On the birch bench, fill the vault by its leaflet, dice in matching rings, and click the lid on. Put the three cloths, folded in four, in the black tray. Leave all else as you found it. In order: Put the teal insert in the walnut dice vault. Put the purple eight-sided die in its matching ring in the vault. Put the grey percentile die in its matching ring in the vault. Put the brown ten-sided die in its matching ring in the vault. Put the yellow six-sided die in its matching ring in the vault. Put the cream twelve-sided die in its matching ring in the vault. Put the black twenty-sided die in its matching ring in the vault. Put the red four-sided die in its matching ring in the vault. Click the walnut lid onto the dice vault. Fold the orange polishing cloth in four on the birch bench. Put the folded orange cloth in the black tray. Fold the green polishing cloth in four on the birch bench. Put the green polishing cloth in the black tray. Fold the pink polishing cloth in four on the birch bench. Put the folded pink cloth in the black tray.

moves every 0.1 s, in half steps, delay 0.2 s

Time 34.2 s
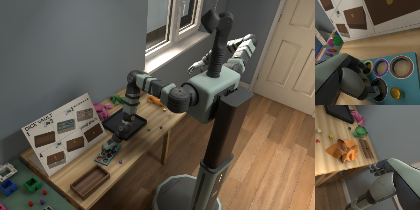C538 R593746664500600500400500508080t513490603i518589604m503590605r489590602e656657621 L451796506500600500592500539024t513486604i512435605m505463563r492466556e485685541

hold
hold
L498502498502500494500t500497500i500502500
L498502498504500490500t500495500i500504500
L500502498504500492500t500495500
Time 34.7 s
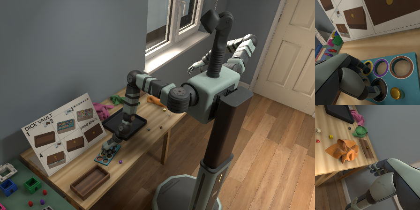C538 R593746664500600500400500508080t513490603i518589604m503590605r489590602e656657621 L451796506500600500592500539024t513485604i512435605m505463563r492466556e486685541

Lt500496500i501504500
L502504498t500496500i501504500
hold
Lt500497500i500504500
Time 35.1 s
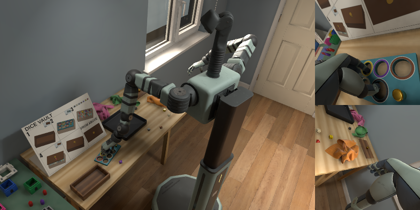C538 R593746664500600500400500508080t513490603i518589604m503590605r489590602e656657621 L450796506504600502592495538018t513480604i512437605m505464563r492466556e484684539

Lt500497500i500504500
Lt500497500
Lt499497500i500505500
Lt499497500
Lt500497500i501505500
Lt500496500i501506500
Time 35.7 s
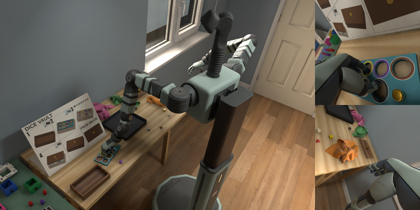C538 R593746664500600500400500508080t513490603i518589604m503590605r489590602e656657621 L450796506504600502592496538012t513475604i512438605m505464563r492466556e484684539

Lt500496500
Lt500496500i500507500
Lt500496500i500507500
Lt500501500i501508499
Lt500495498i501509498r500500499
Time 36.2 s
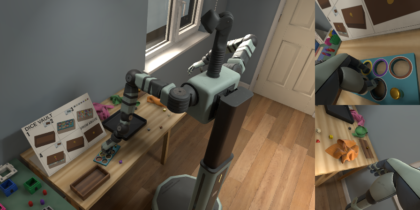C538 R593746664500600500400500508080t513490603i518589604m503590605r489590602e656657621 L450796506504600502592496538007t513471605i512440606m505464563r492466556e484684539

Lt502486495i503518495m500500498r500500498
Lt503476490i504525491m500500497r500500497
Lt503475489i504526490
Lm500500497r500500498
